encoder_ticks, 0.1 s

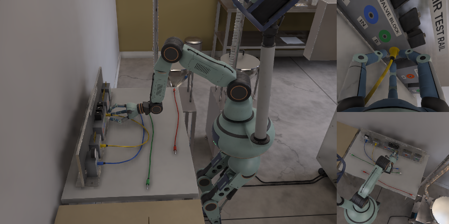R joints 14 51 114 -15 -70 64, 630 -105 904, 98 0 -21, 11 -87 49, 32, tips 0 -24 147, 20 12 147, -21 12 146. Torso joints 282. Base. Camera 437 1266 1856, -7 -82 -57, -100 7 2
2207,2624,3349,1878,1246,2776,32,0,-24,147,20,12,147,-21,12,146,282,0,0,2048

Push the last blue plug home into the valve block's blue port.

2208,2622,3351,1877,1246,2776,30,0,-24,147,20,12,147,-20,12,147,282,0,0,2048
